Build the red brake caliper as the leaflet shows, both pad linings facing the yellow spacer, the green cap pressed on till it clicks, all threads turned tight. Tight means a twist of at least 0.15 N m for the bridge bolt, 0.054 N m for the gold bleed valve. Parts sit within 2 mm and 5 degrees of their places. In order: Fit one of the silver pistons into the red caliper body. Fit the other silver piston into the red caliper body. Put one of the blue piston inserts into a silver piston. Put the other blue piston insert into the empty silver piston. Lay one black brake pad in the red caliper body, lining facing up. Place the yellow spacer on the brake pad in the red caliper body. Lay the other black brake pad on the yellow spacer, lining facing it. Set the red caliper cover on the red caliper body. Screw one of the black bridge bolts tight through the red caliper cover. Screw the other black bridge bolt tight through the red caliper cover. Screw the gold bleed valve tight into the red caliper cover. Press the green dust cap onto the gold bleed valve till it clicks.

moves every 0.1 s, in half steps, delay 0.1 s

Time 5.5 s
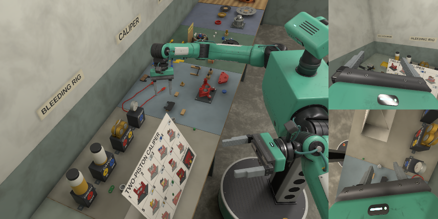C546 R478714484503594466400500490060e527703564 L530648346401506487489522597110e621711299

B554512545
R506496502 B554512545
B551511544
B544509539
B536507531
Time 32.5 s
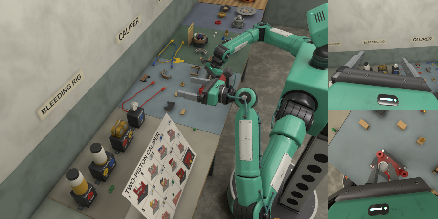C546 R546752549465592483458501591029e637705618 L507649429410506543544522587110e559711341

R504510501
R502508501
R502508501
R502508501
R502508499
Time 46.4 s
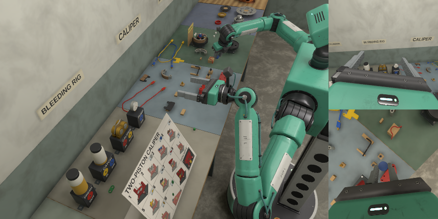C546 R566736596486594531590499543027e652695625 L507649430410506543544522587110e559711341

R454500384500512500500e386484459
R452500387500514500500e388460454
R455502388500514500500e393456448
R460516399498512501500e406472444
R468528418498508501500e428478452
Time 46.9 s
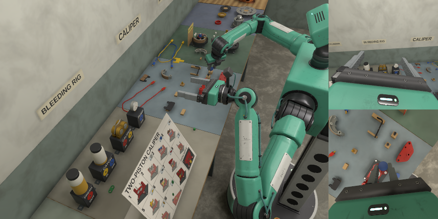C546 R553737566490594533595498532027e623687612 L507649429410506543544522587110e559711341

R484544453e455496467
R497546482e481514487
R501538498e494520495
R502524501
R502512501
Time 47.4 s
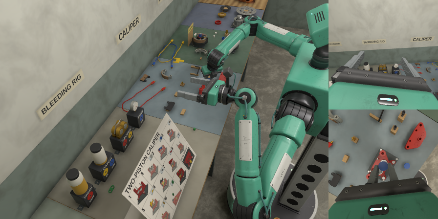C546 R549748557491594533596499529027e617689608 L507649430410506543544522587110e559711341

R502506501
R502500501500502500500
hold
hold
hold
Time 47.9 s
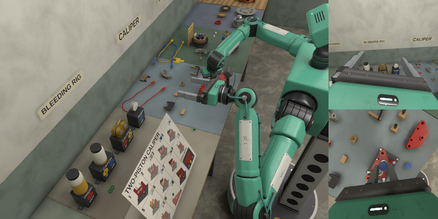C546 R549749557492594533596499529027e617689608 L507649429410506543544522587110e559711341

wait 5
R505500503
hold
hold
hold
hold
R502504501
R502508501
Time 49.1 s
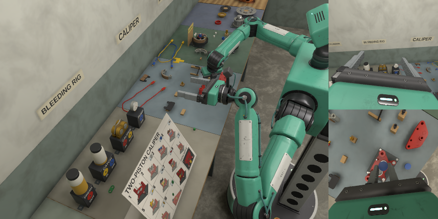C546 R550750557492594533596499529027e618690608 L507649429410506543544522587110e559711341

R504510501501500502500
R504508501
R502510501
R502510501
R502510501
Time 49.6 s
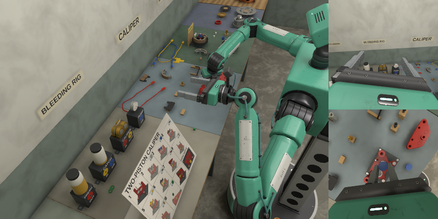C546 R550753558491594533596499529027e618691608 L507649429410506543544522587110e559711341

R504510501
R504510501498500501500
R502510499
R502510499
R502510499
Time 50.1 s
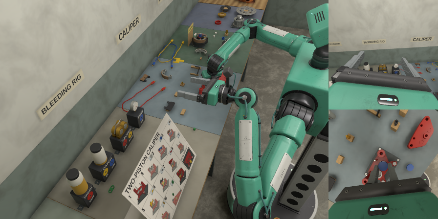C546 R550756557491594532596500529027e618693608 L507649429410506543544522587110e559711341

R502508501
R502508501
R502510501
R502510501
R504512501
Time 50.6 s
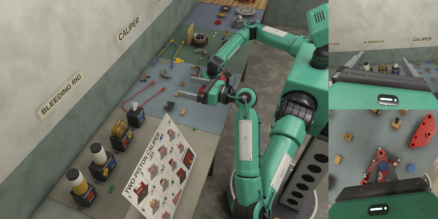C546 R550758557490594532596500529027e618694608 L507648429410506543544522587110e559711341

R504514501
R502496501500500500500
R502488501
hold
hold
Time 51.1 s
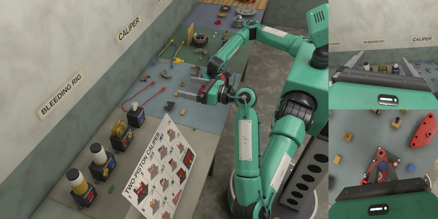C546 R550758557491594532596500529027e618695608 L507649430410506543544522587110e559711341

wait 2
R504498501
R504502501
R504506501
R504510501
R504510501
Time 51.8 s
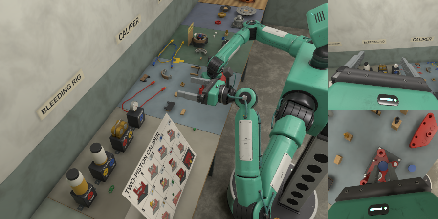C546 R550759557490594533596500529027e618695608 L507649429410506543544522587110e559711341

hold
hold
hold
R502498501500500500500
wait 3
R502498501500500500510
R502498501500500500508
hold
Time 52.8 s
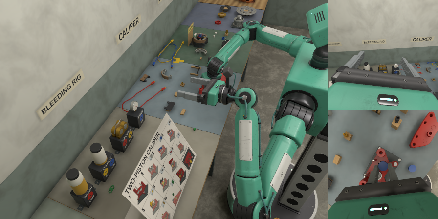C546 R550759557490594533596500529037e618695608 L507649429410506543544522587110e559711341

hold
hold
R502492501
R504488505
R504484505
R502486506
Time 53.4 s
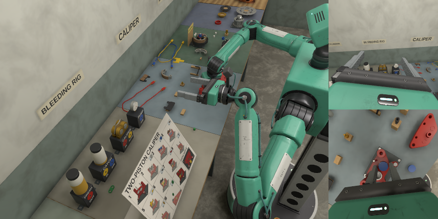C546 R550758558490594533596500529035e618694608 L507649429410506543544522587110e559711341

R500492508
R500498513
hold
hold
R502498501500500500474
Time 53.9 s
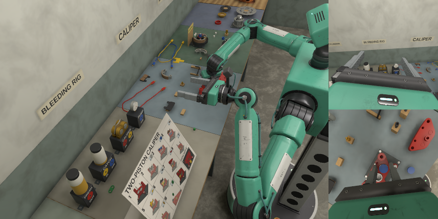C546 R549756560490594533596500529035e619694609 L507649429410506543544522587110e559711341

hold
hold
hold
hold
R504504499
R504510499
